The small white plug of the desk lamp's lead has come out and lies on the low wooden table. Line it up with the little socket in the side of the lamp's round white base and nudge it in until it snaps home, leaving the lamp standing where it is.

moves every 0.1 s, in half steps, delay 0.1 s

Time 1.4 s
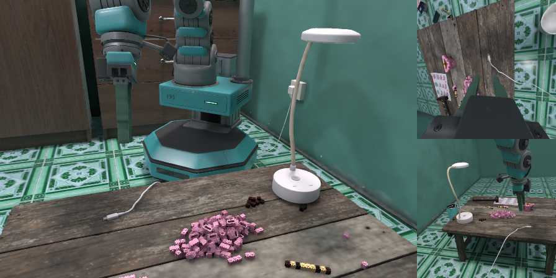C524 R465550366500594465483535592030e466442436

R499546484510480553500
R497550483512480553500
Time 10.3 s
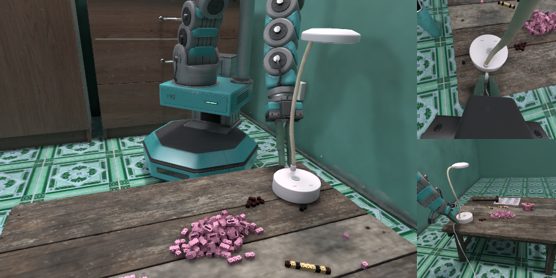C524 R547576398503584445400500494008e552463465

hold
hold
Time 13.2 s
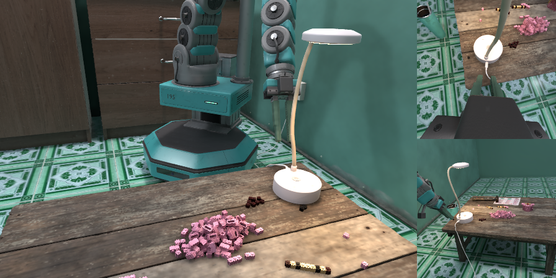C524 R546562408503583445400500494022e548451478

R500486518502500500540
R501496506502500500540
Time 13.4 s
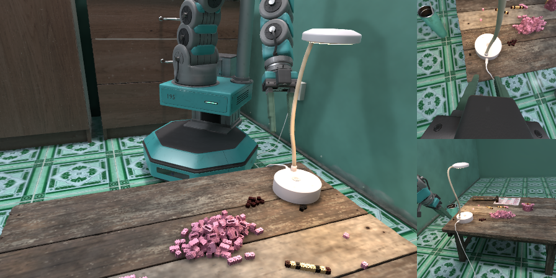C524 R546559412503584445400500494040e547448482

hold
R498500502500500500500
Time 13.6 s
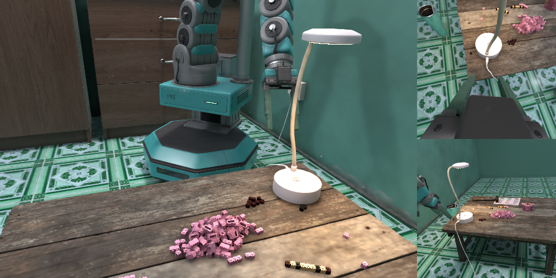C524 R546559413503584446400500494057e546447482

hold
hold
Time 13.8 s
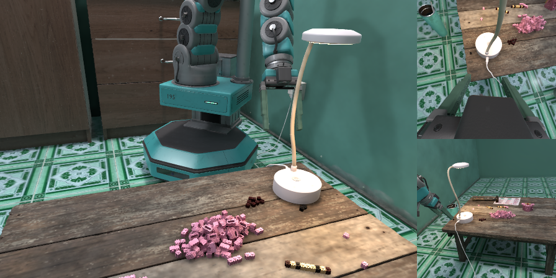C524 R546559413503584446400500494075e546447482

R500498500
hold
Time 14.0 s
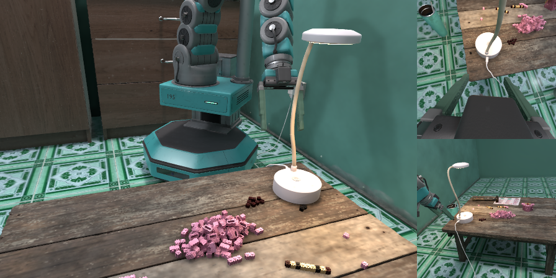C524 R546559413503584446400500494080e546447482

hold
hold
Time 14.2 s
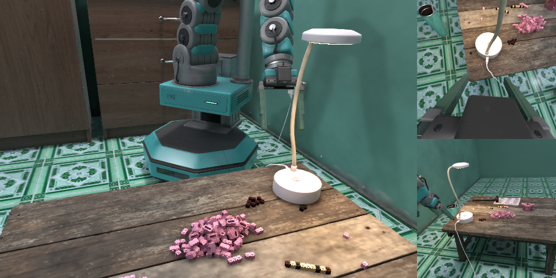C524 R546559413503584446400500494080e546447482

hold
hold
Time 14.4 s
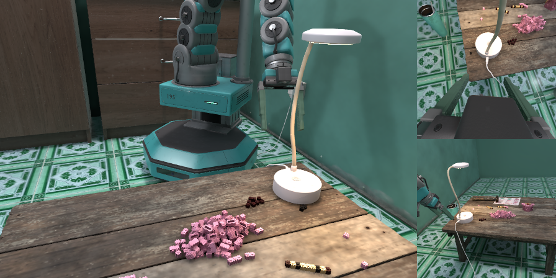C524 R546559413503584446400500494080e546447482

hold
hold
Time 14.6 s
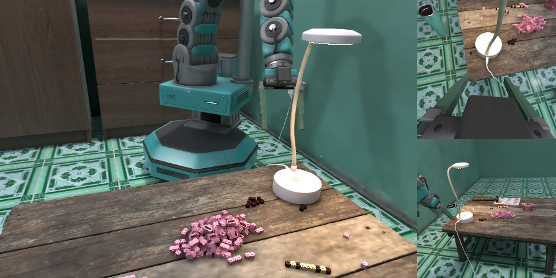C524 R546559413503584446400500494080e546447482

done
